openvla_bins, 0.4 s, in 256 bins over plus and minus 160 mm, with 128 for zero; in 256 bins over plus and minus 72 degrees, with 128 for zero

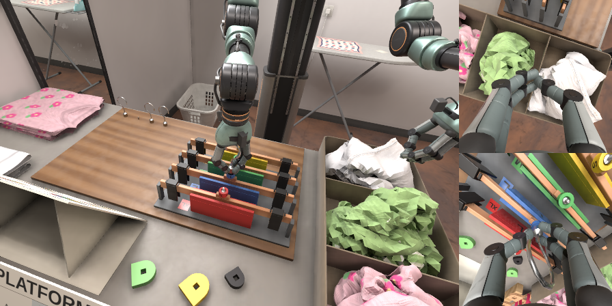R 3 38 627, -6 76 64, 88 -26 40, 3, tips 0 -11 144, 12 13 146, -12 7 145. L 437 3 584, -48 67 57, 3 -64 77, 0, tips 0 6 144, 12 -3 146, -12 -3 146. Base. Camera 1397, 6 -76 -64

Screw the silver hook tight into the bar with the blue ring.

128 127 130 123 194 184 0 128 128 128 128 128 128 128 128 129 128 128 128 128 128 128 0 128 128 128 128 128 128 128 128 128 128 128 128
